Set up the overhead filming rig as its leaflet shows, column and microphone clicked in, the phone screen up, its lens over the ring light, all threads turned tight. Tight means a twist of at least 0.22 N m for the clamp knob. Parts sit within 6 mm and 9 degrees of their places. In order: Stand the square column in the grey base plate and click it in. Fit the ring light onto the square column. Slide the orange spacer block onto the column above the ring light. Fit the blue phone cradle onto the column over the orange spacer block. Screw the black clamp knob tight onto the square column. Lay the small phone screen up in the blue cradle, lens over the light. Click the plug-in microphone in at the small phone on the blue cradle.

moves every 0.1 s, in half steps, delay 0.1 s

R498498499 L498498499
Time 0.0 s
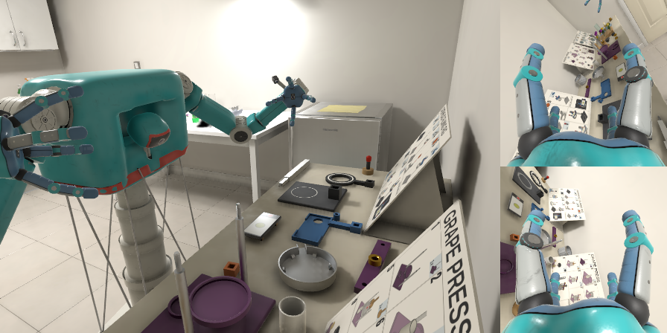C519 R439521353590506543542464417126t500427623i572500623m500572623r428500623e365579359 L530535500475508403403506525126t500573623i573500623m500427623r427500623e485570569

R497492501 L497490501
R497476501e502482501 L499476502e501474511
R499460502e502464501 L499458502e499452516
R499452502e502456501 L497452501e497446514
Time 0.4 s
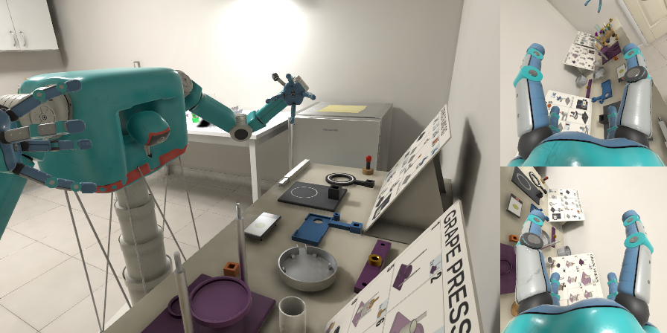C519 R439518353590506543542464417126t500427623i572500623m500572623r428500623e365577359 L530532500475508403403506525126t500573623i573500623m500427623r427500623e486568570

R498452499e500456500 L498452499e499450510
R500458500e499460502 L500460500e497454508
R500474500e497474508 L500476500e496466507
Le496484505
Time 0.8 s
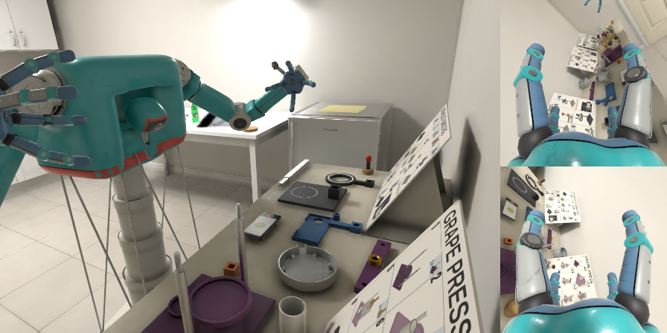C519 R439509353590506543542464417126t500427623i572500623m500572623r428500623e365568359 L530523500475508403403506525126t500573623i573500623m500427623r427500623e485557572

hold
hold
hold
hold
B497500500
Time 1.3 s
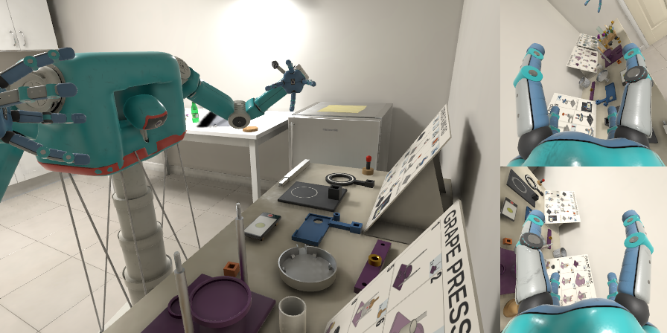C519 R439509353590506543542464417126t500427623i572500623m500572623r428500623e365566359 L530523500475508403403506525126t500573623i573500623m500427623r427500623e485555573

B488500500
B475500500
R491496503 B462500500
B451500499
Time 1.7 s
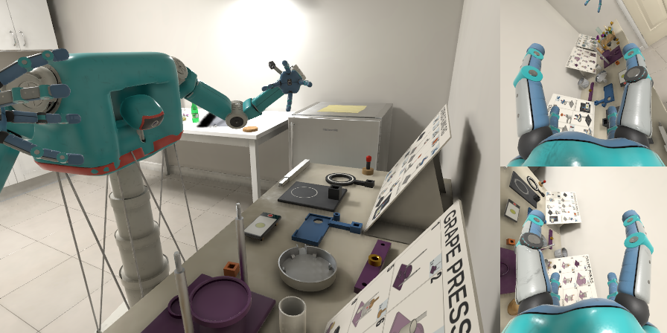C519 R434509355590506543542464417126t500427623i572500623m500572623r428500623e360566361 L526523501475508403403506525126t500573623i573500623m500427623r427500623e479555575

B444500499
B441500499
B442500499
B447500499
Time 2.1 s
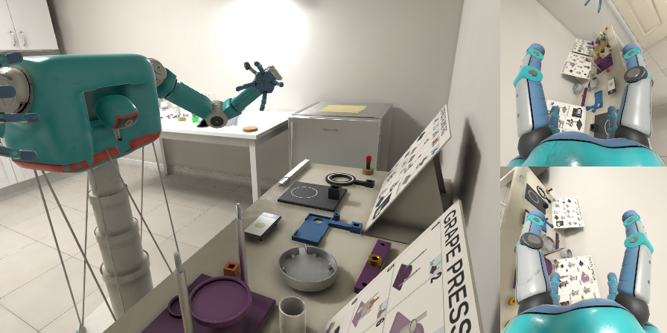C519 R412509363590506543542464417126t500427623i572500623m500572623r428500623e338566370 L503523510475508403403506525126t500573623i573500623m500427623r427500623e458555583

B454500499
B465500498
B480500499
B493500500
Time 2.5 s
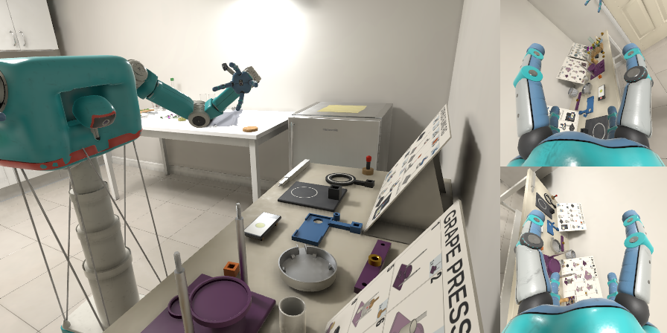C519 R393509370590506543542464417126t500427623i572500623m500572623r428500623e320566376 L484522517475508403403506525126t500573623i573500623m500427623r427500623e440555590

B500500506
B503500516
B505501529
R497496501 L497496503 B507501539
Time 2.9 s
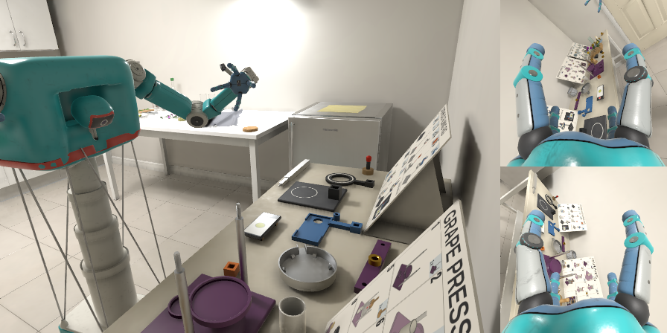C519 R394509371589506544543464417126t500427623i572500623m500572623r428500623e320566376 L484523518477508403403506524126t500573623i573500623m500427623r427500623e437555591

R504498501 L501498503 B509502546
B510503553
B511504558
L497498501 B512506560
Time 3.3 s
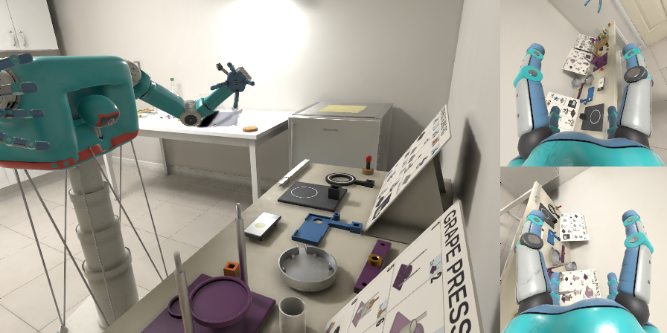C519 R414509376583506556554464424126t500427623i572500623m500572623r428500623e340566371 L482522535490508401401506510126t500573623i573500623m500427623r427500623e426555600

R501498503 B513507563
B513509566
B514511568
B515513566
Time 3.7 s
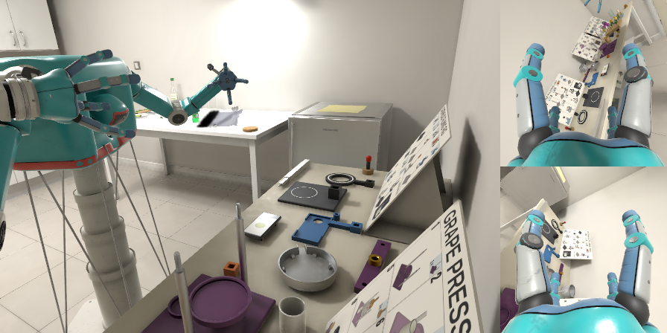C519 R444509390568506573569464438126t500427623i572500623m500572623r428500623e373566369 L476522560512508401401506489126t500573623i573500623m500427623r427500623e407555611

B517515565
B518517562
B518519562
B516520559
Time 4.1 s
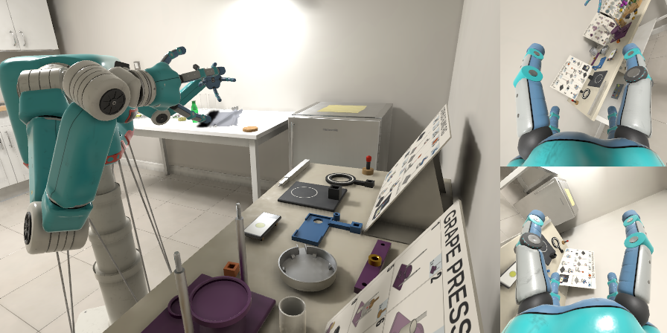C519 R474509413548506587583464457126t500427623i572500623m500572623r428500623e410566375 L463522585536508407407506465126t500573623i573500623m500427623r427500623e384555619

B515522555
B514524550
B513526545
B511527539
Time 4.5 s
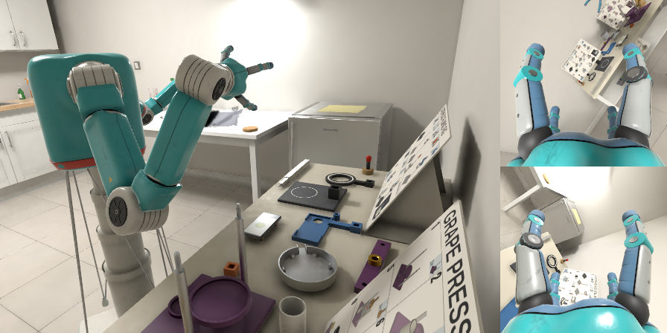C519 R496509440528506596590464476126t500427623i572500623m500572623r428500623e442566389 L447522605555508417417506445126t500573623i573500623m500427623r427500623e363555620

B510529531
B508530523
L502498501 B506532515
R497498497 B504533506
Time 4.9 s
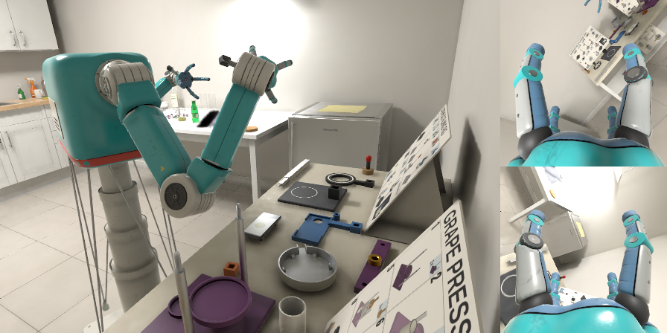C519 R509509462512506599593464491126t500427623i572500623m500572623r428500623e464566403 L435523617568508427427506432126t500573623i573500623m500427623r427500623e349555619

B501534497
B499534492
B499534491
B503534485
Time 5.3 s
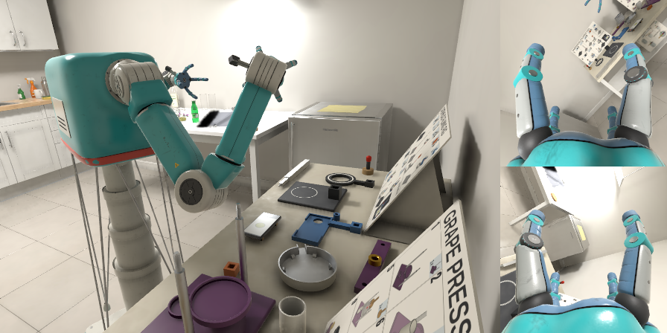C519 R512509466509506599593464493126t500427623i572500623m500572623r428500623e468566406 L433523620570508429429506430126t500573623i573500623m500427623r427500623e347555619

R502498501 L502498501 B507534474
L506500502 B512533456
R499498496 B516532439
B520530428
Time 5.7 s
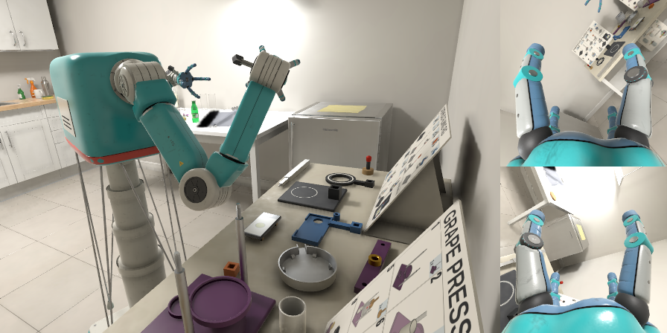C519 R514509467511506599593464492126t500427623i572500623m500572623r428500623e470566408 L438523623569508428428506431126t500573623i573500623m500427623r427500623e352555622

R501498498 L503498499 B523528419
B527526410
R501498498 B531524404
L500498500 B534521401
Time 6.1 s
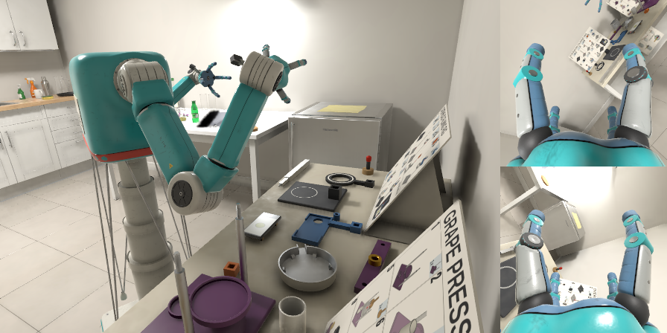C519 R517509455525506597591464479126t500427623i572500623m500572623r428500623e464566403 L464522620558508419418506442126t500573623i573500623m500427623r427500623e379555632

B536518396
R499498497 L501498498 B539516391
B541512389
L503498499500502500500 B542509386
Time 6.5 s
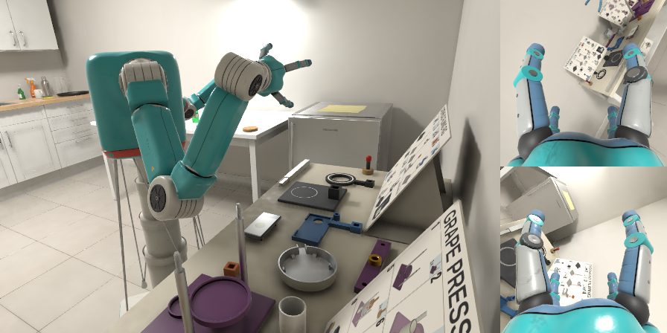C519 R516509437545506589584464460126t500427623i572500623m500572623r428500623e454566398 L500522610539508408408506461126t500573623i573500623m500427623r427500623e420555640

R500498500500502500500 L501498498 B543506386
R500498500 L499498497500500500500 B543502388
B543500391
L498496499 B543496397
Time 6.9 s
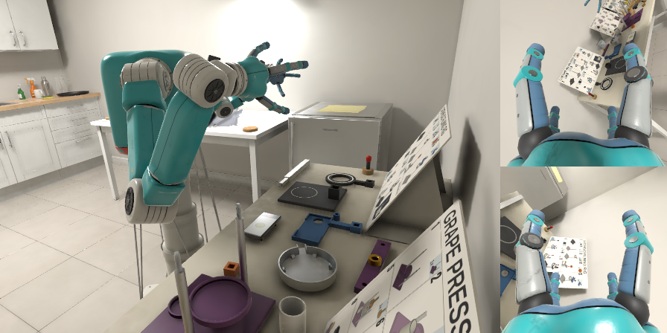C519 R511509418566506575571464440126t500427623i572500623m500572623r428500623e441566395 L538523588515508401401506486126t500573623i573500623m500427623r427500623e468554638

B542494409
B539492420
R500498500 B536490437
L496496501 B532488454
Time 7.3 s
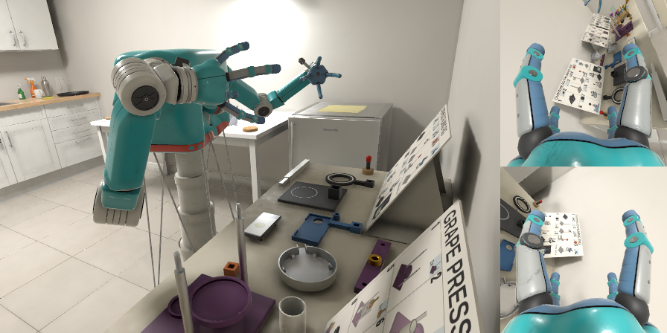C519 R498509398584506554552464423126t500427623i572500623m500572623r428500623e424566396 L571523555487508401401506513126t500573623i573500623m500427623r427500623e516554622

R503498499500498500500 L499498502 B528487472
B523485481
L497498503500498500500 B518484489
R499498502 L497496503 B512483497
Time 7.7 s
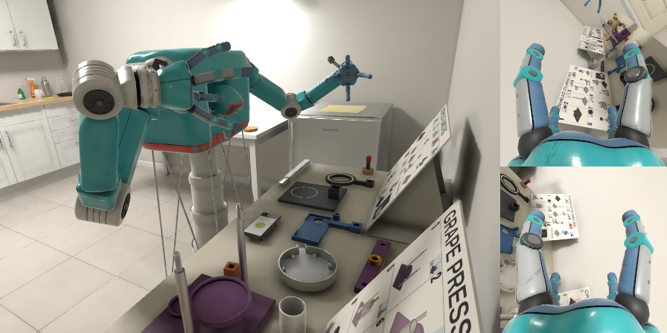C519 R490509388592506539539464415126t500427623i572500623m500572623r428500623e416566398 L588523531471508405405506530126t500573623i573500623m500427623r427500623e545554606

B506482506
hold
hold
hold
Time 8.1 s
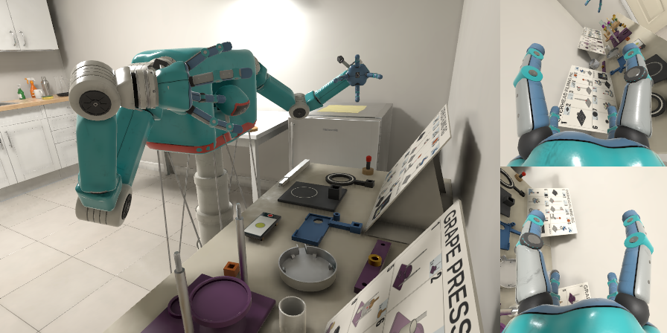C519 R492509386592506538537464415126t500427623i572500623m500572623r428500623e418566397 L592522527470508405405506531126t500573623i573500623m500427623r427500623e551555603

hold
hold
hold
hold
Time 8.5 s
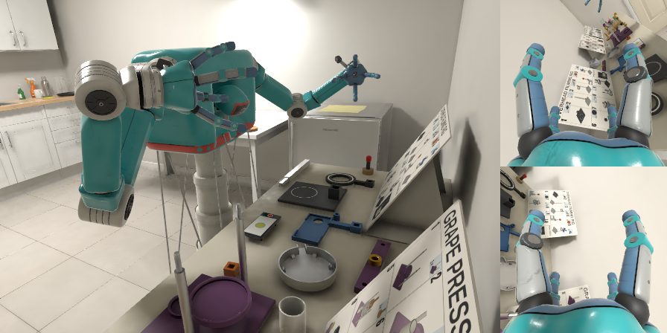C519 R492509386592506538538464415126t500427623i572500623m500572623r428500623e419566397 L591522528471508405405506530126t500573623i573500623m500427623r427500623e550555604

L493494496503500499500t500492500i491500500m500509500r509500500 B500500500
L487490489508500496500t500488500i488500500m500512500r512500500
L481484481515500494500t500489500i489500500m500511500r511500500
L470476475519500494500t500491499i490500499m500510499r510500499
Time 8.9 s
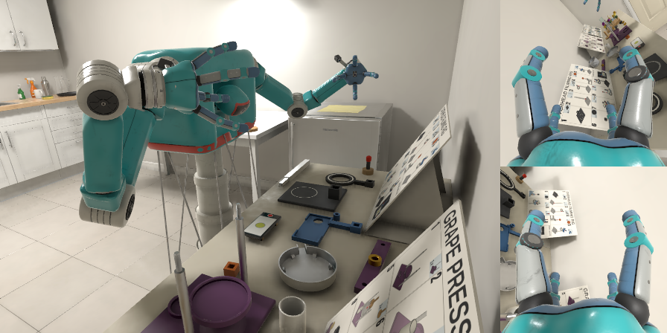C519 R493509386592506539538464415126t500427623i572500623m500572623r428500623e420566396 L591522527471511405405506530118t500566624i565500624m500435624r435500624e550554604

L463470467524500491500t500494500i489500500m500511500r511500500
R498498499 L461470460527500490500t500495500i489500500m500511500r511500500
L459468459528502490500t500495500i488500500m500512500r512500500
L456466460529502489500t500494500i488500500m500512500r512500500
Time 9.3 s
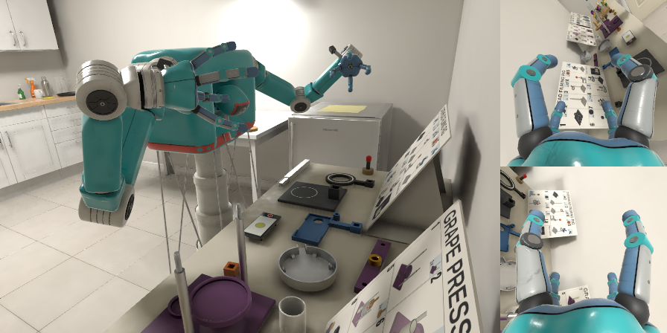C519 R493509386592506539538464415126t500427623i572500623m500572623r428500623e419566397 L583517520472528408405507531096t500557623i553500623m500447623r447500623e554547605

L456466460529500489500t500492500i488500500m500512500r512500500
L456470460528500490500t500491500i488500500m500512500r512500500
L458474463527500490500t500491500i488500500m500512500r512500500
L458480467527496490500t500492500i489500500m500511500r511500500
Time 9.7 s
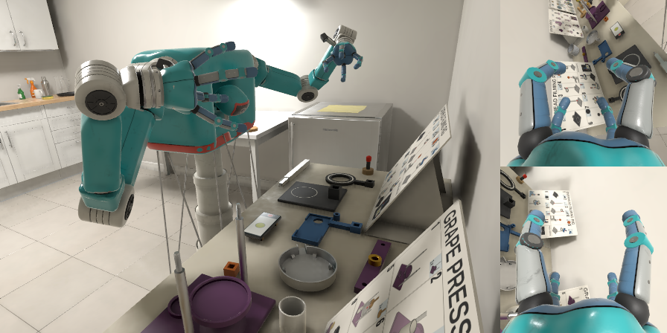C519 R492509387592506539538464415126t500427623i572500623m500572623r428500623e419566397 L574511512474550417406507534075t500548623i540500623m500460623r460500623e562534602

L459492476524490491500t500489500i495500500m500505500r505500500
L462504487524486491500t500488500i495500500m500505500r505500500
L465516497521480492500t500488500
L466526499519476494500t500493498i485500496m500515496r515500496
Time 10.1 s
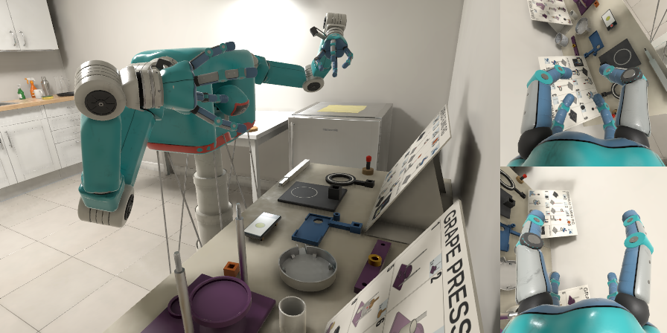C519 R492509386592506538538464415126t500427623i572500623m500572623r428500623e419566397 L566510507483566427405508529054t500536623i531500623m500469623r469500623e567523599

L468530502519476494500t500497500i499500500m500501500r501500500
R500498500 L469530504520476492500t500499500
R500498500 L469530504520476492500
L467532504519476494500
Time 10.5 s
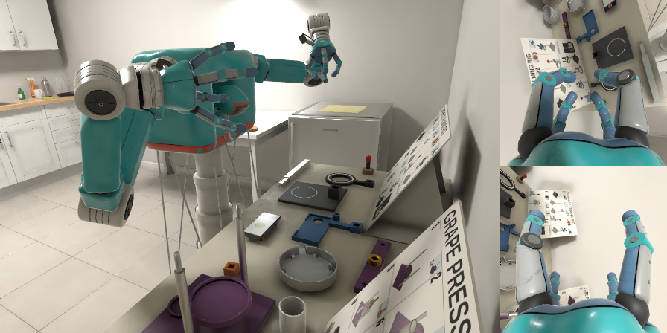C519 R492509386592506538538464415126t500427623i572500623m500572623r428500623e419566397 L559517507500577436401511513041t500529623i525500623m500475623r475500623e568518599

L467536504519476494500
L469542504521476494500
L472554510522480497500e508502465
L474568515525482500500
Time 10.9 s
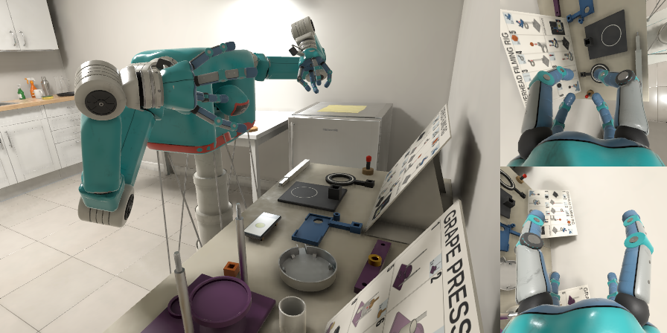C519 R492509386592506538538464415126t500427623i572500623m500572623r428500623e419566397 L553526508515585450401515497044t500529623i528500623m500472623r472500623e570514594

L477584518529484501500
L479592520528486503500e501508484
L477600524530488506500e499514485
L477602524530488506500e500516481
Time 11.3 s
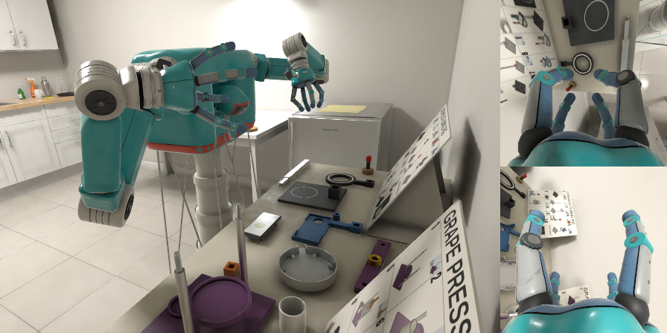C519 R492509386592506538538464415126t500427623i572500623m500572623r428500623e419566397 L548544512519593470402516488044t500529623i528500623m500472623r472500623e571517589

L477604524532488504500e501522473
L480602523532488504500e500520468
L480602523530488506500e498524468
L480602523530488506500e496536469
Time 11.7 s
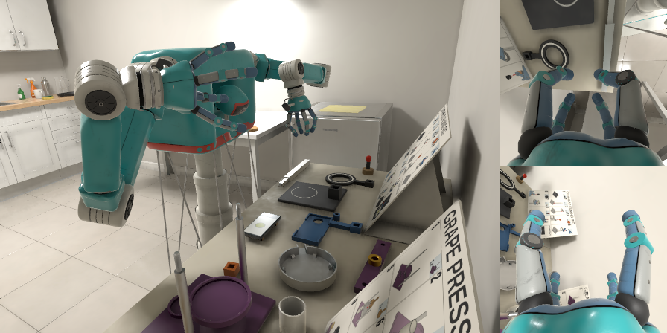C519 R492509386592506538538464415126t500427623i572500623m500572623r428500623e419566397 L543567518517598495403516483044t500529623i528500623m500472623r472500623e571521583

L480590521526490504500e494528466
L482576517522490503500e496522469
L487554513516494503500
L492534510511496504500
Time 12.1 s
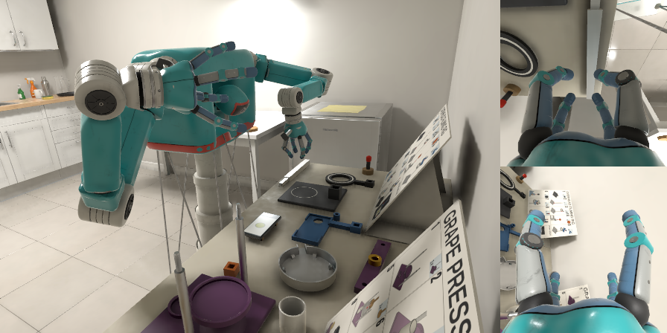C519 R492509386592506538538464415126t500427623i572500623m500572623r428500623e419566397 L539588524514598516404517478044t500529623i528500623m500472623r472500623e570527576

L496516505
hold
hold
hold
